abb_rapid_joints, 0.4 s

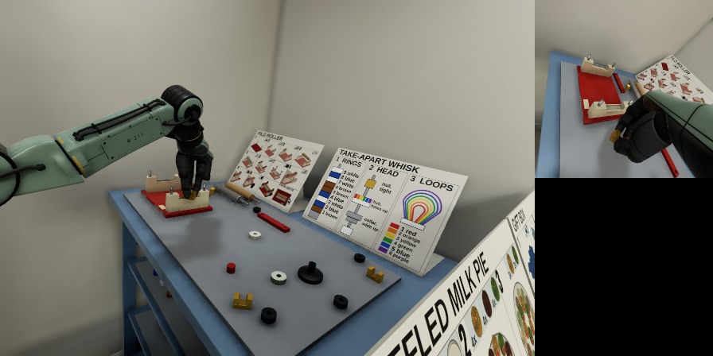R joints -2 9 109 22 -88 -35, 577 111 124, 0 -2 -100, 74 67 -1, 9, tips 20 42 149, 31 70 149, 8 69 150, -13 52 67. Torso joints 791. Base. Camera 229 -540 370, 68 69 -25, 73 -68 13
MoveAbsJ [-2.5,8.6,109.2,21.8,-87.8,-34.8], vmax, fine, tool0;
g_MoveTo 8.8;
Set_thumb [20.0,41.9,148.6];
Set_index [30.8,70.1,149.5];
Set_middle [7.7,69.5,150.3];
Set_ring [-13.4,52.0,67.4];
Set_torso [791.2];
Set_base [0.0,0.0,0.0];

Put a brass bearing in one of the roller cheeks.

MoveAbsJ [-6.7,20.7,93.5,33.6,-96.6,-58.1], vmax, fine, tool0;
g_MoveTo 0.0;
Set_thumb [21.0,60.0,142.5];
Set_index [29.4,62.8,147.1];
Set_middle [7.2,60.2,146.4];
Set_ring [-13.3,52.1,67.4];
Set_base [-0.2,0.0,0.0];
